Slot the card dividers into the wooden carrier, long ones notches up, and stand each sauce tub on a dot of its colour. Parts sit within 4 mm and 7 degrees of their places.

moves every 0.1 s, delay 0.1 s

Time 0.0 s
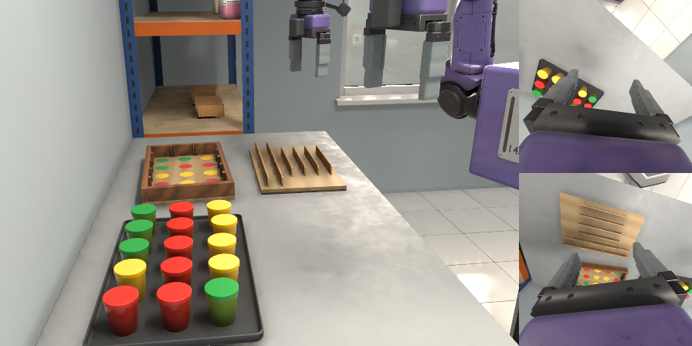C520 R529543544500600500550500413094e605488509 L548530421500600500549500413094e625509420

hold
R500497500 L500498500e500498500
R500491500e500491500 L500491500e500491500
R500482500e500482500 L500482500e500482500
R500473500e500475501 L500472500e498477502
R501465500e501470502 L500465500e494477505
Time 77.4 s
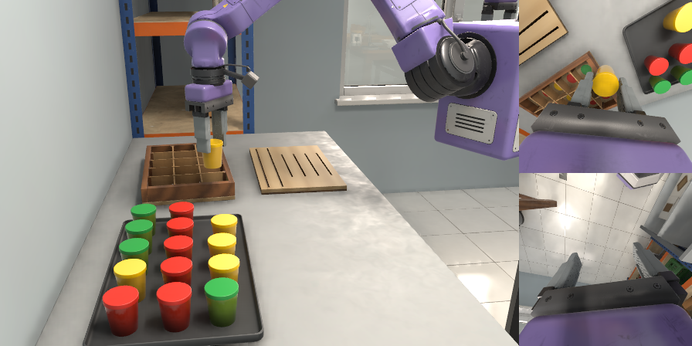C520 R678532631500600500415500447094e661464550 L475572493500600499447500415044e546473503

L489500580501502500500
L489501580501502500500
L488500579
L488500579501502500500
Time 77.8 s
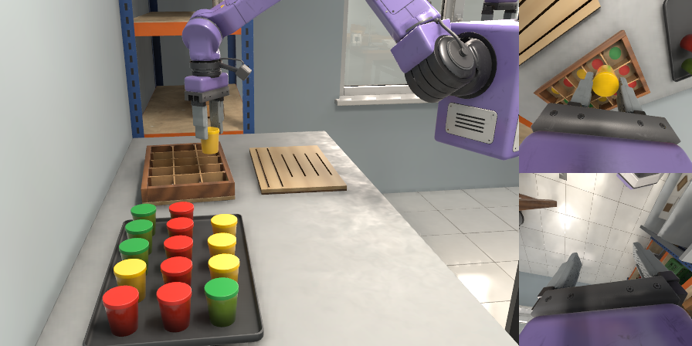C520 R678532631500600500415500447094e661464550 L471572518501600499446500416044e546478512

L488500579
L488500579501502500500e489531525
L488501577
L489503574
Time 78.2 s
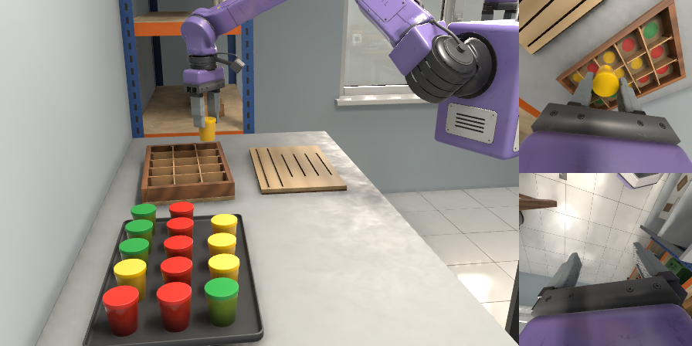C520 R678532631500600500415500447094e661464550 L468572542501600500444500417044e543485520

L491506564500502501500
L493509552
L495512533
L497513518
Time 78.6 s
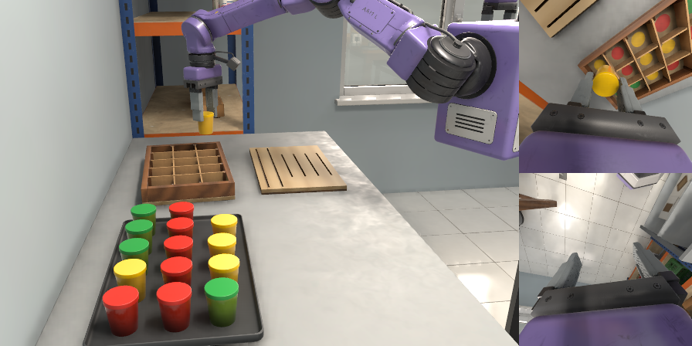C520 R678532631500600500415500447094e661464550 L465573560501600499443500418044e539497526

L498510507501500500500
hold
hold
hold
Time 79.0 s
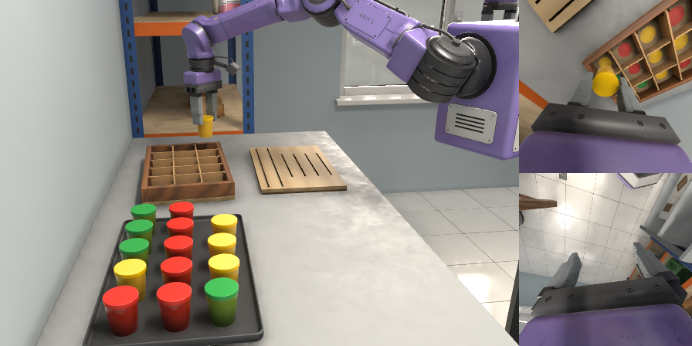C520 R678532631500600500415500447094e661464550 L464577564500600500443500418044e537501527

hold
L501509500
L501519500
L501531500
L501536500
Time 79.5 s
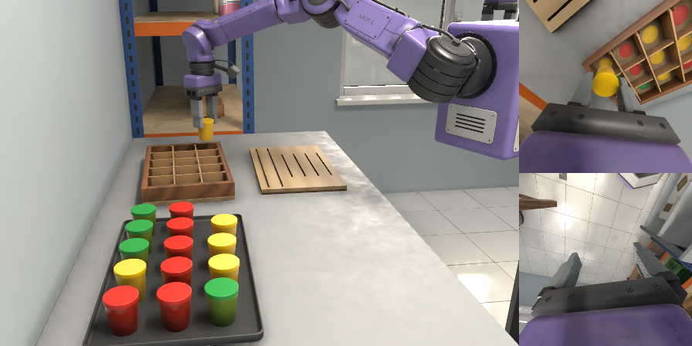C520 R679532631500600500415500447094e661464550 L465580565500600500443500418044e536502528

L500535500
L500529500
L500520500
L500512500500500500512
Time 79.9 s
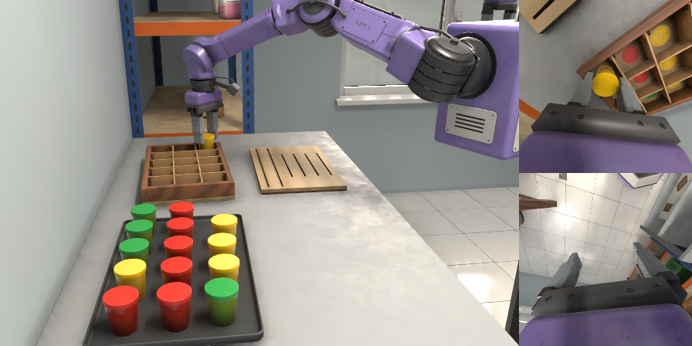C520 R678532631500600500415500447094e661464550 L464590565500600500443500418044e535507529

hold
hold
hold
hold
hold
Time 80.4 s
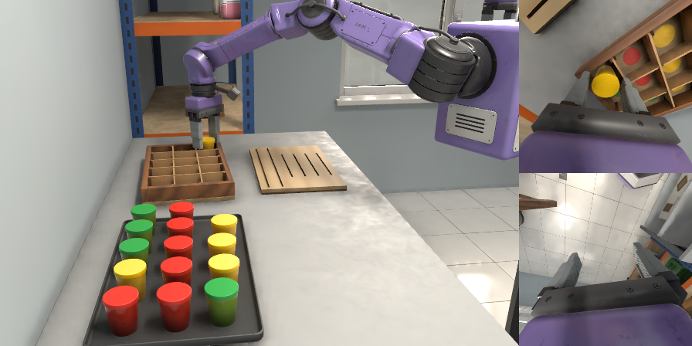C520 R678532631500600500415500447094e661464550 L464592565501600500443500418056e535508529

L501487500
L500475497e507486498
L498464484501500501500e509473494
L495462467501500502500e510465488
L491470448502500502500e507462481
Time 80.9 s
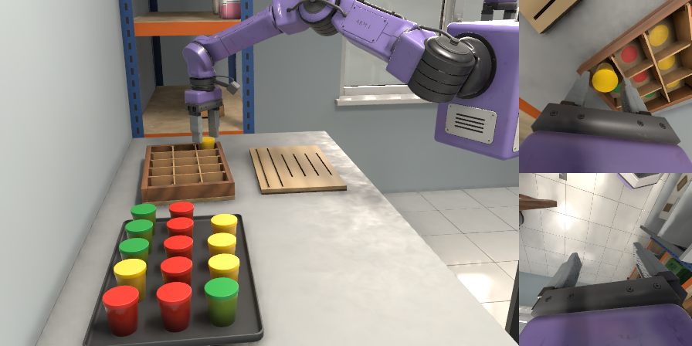C520 R678532631500600500415500447094e661464550 L464588564500600500443500418056e536505529

L489481435502500502500e504465478
L488491427502500502500
L487497424502500503500
L487499424
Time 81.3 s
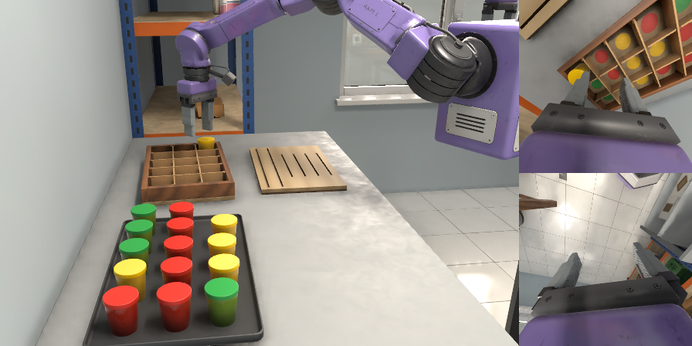C520 R679532631500600500415500447094e661464550 L461579547498600502442501418056e537494523

L488500423501500503500
L488500423501501503500
L488500423502500503500
L488500423502500503500e489490465
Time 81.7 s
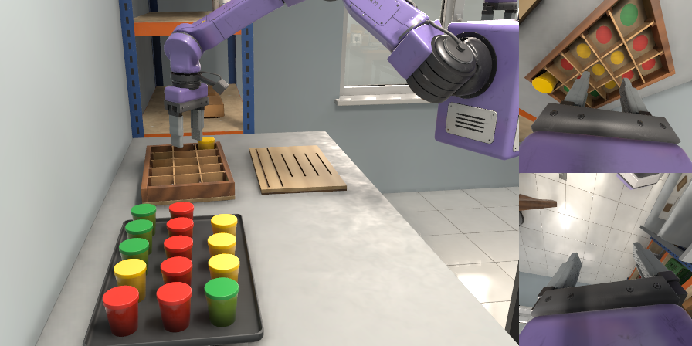C520 R679532631500600500415500447094e661464550 L457579523495600504442500418056e535487513

L488500424502500503500
L487500424501500503500
L488500423501500503500
L487500423501500503500
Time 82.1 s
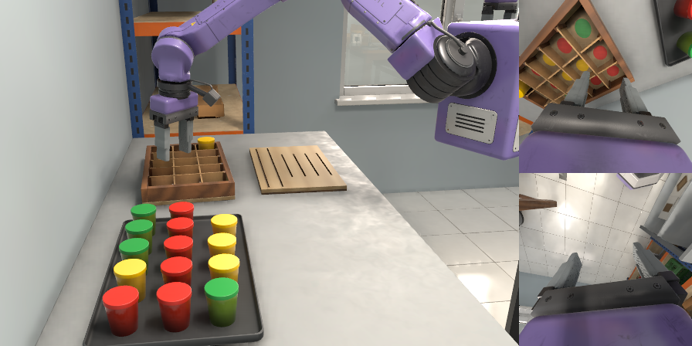C520 R678532631500600500415500447094e661464550 L453579500492599507442501419056e532484501

L487500423501500503500
L488501426502500503500
L489503429
L491506439501500502500
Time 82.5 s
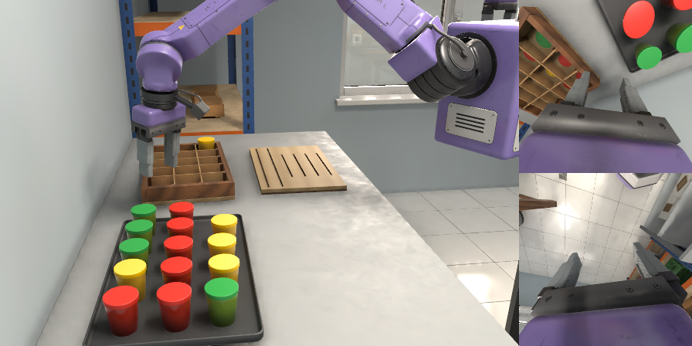C520 R678532631500600500415500447094e661464550 L450579479489599508442500419056e528485488

L492510451501500502500
L495513468e492512483
L497514483
L499510493
